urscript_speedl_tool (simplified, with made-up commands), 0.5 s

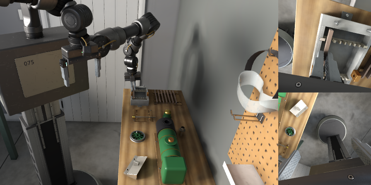R -178 381 682, 0 100 0, -76 0 -65, 110. L 7 811 1332, 13 99 -4, 99 -12 3, 6. Base. Camera 875, 3 53 84, 100 -6 0

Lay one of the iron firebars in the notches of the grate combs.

right: speedl(in_tool([0.000, 0.000, 0.000, 0.00, 0.00, 0.00]), a=5)
right: rq_move(0)
left: speedl(in_tool([0.000, -0.003, 0.019, 0.00, 0.07, 0.01]), a=5)
left: rq_move(255)
set_base([0.000, 0.000, 0.000])
